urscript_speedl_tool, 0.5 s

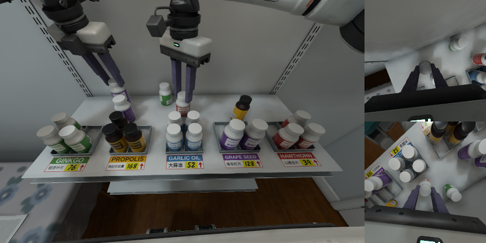R 3 240 331, 0 100 0, -72 0 69, 37. L -235 220 383, 4 97 23, 98 0 -20, 39. Base. Head -3 48. Camera 350, 0 74 67, 100 0 0

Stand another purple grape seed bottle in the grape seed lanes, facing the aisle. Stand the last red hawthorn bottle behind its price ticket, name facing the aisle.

speedl(in_tool([-0.093, -0.191, 0.001, 0.00, 0.00, 0.00]), a=5) # right
rq_move(255) # right
speedl(in_tool([0.017, 0.226, 0.005, -0.06, 0.00, 0.23]), a=5) # left
rq_move(254) # left
set_base([0.000, 0.000, 0.000])
set_head([0.00, 0.00])
